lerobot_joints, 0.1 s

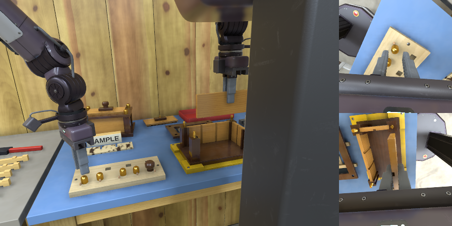R joints 98 18 -116 124 -66 -7 93, 302 -43 203, -1 0 -100, -98 -18 1, 9. L joints 67 91 -124 120 -36 -24 53, 212 376 64, 0 -1 -100, 80 61 0, 27. Torso joints 935. Base. Camera -297 173 351, 95 -6 -29, -8 -100 -4
{"right_j1.pos": 97.6, "right_j2.pos": 17.5, "right_j3.pos": -116.5, "right_j4.pos": 123.7, "right_j5.pos": -65.6, "right_j6.pos": -6.8, "right_j7.pos": 92.8, "right_grip.pos": 8, "left_j1.pos": 66.7, "left_j2.pos": 90.9, "left_j3.pos": -124.2, "left_j4.pos": 119.7, "left_j5.pos": -35.8, "left_j6.pos": -24.1, "left_j7.pos": 53.3, "left_grip.pos": 25, "t1.pos": 935.1, "forward.pos": 0.0, "left.pos": 0.0, "turn_left.pos": 0.0}

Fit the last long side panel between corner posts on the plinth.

{"right_j1.pos": 96.4, "right_j2.pos": 16.6, "right_j3.pos": -118.1, "right_j4.pos": 122.4, "right_j5.pos": -64.2, "right_j6.pos": -8.5, "right_j7.pos": 92.1, "right_grip.pos": 0, "left_j1.pos": 66.6, "left_j2.pos": 91.0, "left_j3.pos": -124.3, "left_j4.pos": 119.6, "left_j5.pos": -35.5, "left_j6.pos": -24.1, "left_j7.pos": 53.0, "left_grip.pos": 25, "t1.pos": 935.2, "forward.pos": -0.1, "left.pos": -0.2, "turn_left.pos": 0.0}
